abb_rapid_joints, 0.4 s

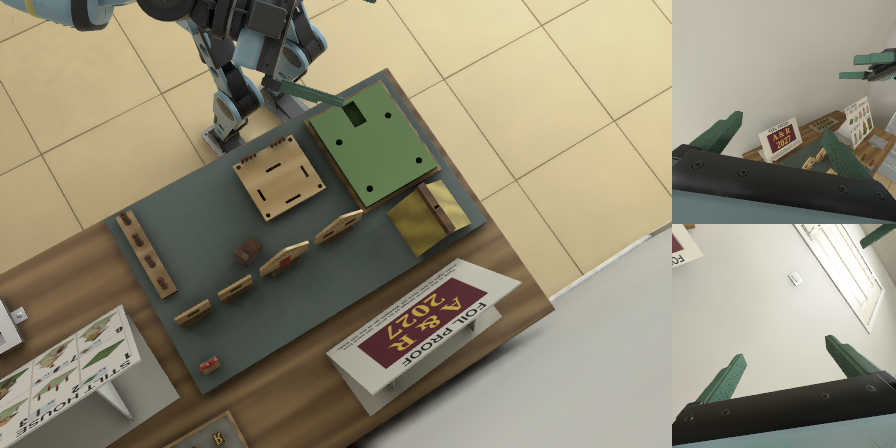R joints 28 122 15 127 73 -9 -95, 470 -252 567, 86 51 -10, -41 79 46, 110. L joints 112 47 -60 128 60 -49 -142, 461 44 522, 65 -75 -15, -76 -62 -19, 110. Torso joints 470. Base. Camera 725 -606 1310, -15 25 -96, 70 71 8
T_ROB_R: MoveAbsJ [27.9,121.6,14.9,127.4,72.6,-9.4,-94.6], vmax, fine, tool0;
T_ROB_R: g_MoveTo 110.0;
T_ROB_L: MoveAbsJ [111.6,46.6,-59.9,128.4,59.5,-48.8,-142.4], vmax, fine, tool0;
T_ROB_L: g_MoveTo 110.0;
Set_torso [469.8];
Set_base [0.0,0.0,0.0];

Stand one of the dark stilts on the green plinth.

T_ROB_R: MoveAbsJ [29.9,121.1,8.4,128.3,70.9,-12.6,-81.0], vmax, fine, tool0;
T_ROB_L: MoveAbsJ [111.6,46.6,-60.0,128.3,59.5,-48.8,-142.4], vmax, fine, tool0;
Set_base [0.0,0.1,0.0];
